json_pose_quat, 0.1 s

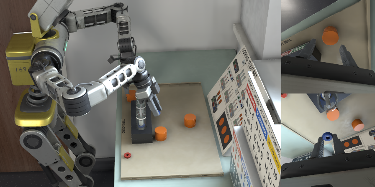R 478 -290 165, 37 -12 -92, 31 95 0, 26. L 382 15 80, 9 -8 -99, 62 79 0, 66. Base. Camera 408 -1763 1214, 0 84 -55, 100 -3 -3
{"right": {"position": [0.478, -0.290, 0.165], "rotation": [0.197, 0.153, 0.968, -0.031], "gripper": 0.026}, "left": {"position": [0.382, 0.015, 0.080], "rotation": [0.057, 0.327, 0.943, -0.022], "gripper": 0.066}, "base": [0.000, 0.000, 0.000]}

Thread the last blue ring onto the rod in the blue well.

{"right": {"position": [0.439, -0.265, 0.187], "rotation": [0.193, 0.153, 0.969, -0.032], "gripper": 0.022}, "left": {"position": [0.379, 0.022, 0.073], "rotation": [0.047, 0.311, 0.949, -0.017]}}
